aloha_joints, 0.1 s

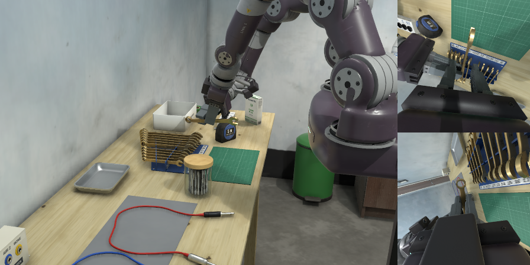R joints 32 24 71 60 -108 -72 115, 456 -196 126, 36 84 -40, -14 -38 -92, 12. L joints -43 31 24 91 35 9 10, 422 -173 144, 27 -36 -89, 5 93 -36, 34. Torso joints 707. Base. Camera 184 1061 540, 21 -92 -34, -97 -22 1
[-0.747, 0.536, 0.421, 1.597, 0.605, 0.152, 0.171, 0.36, 0.553, 0.422, 1.234, 1.040, -1.885, -1.261, 2.007, 0.13, 0.707, 0.000, 0.000, 0.000]

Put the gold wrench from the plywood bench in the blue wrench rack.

[-0.757, 0.555, 0.441, 1.570, 0.626, 0.140, 0.158, 0.00, 0.553, 0.418, 1.236, 1.044, -1.883, -1.260, 2.007, 0.02, 0.707, 0.000, 0.000, 0.000]
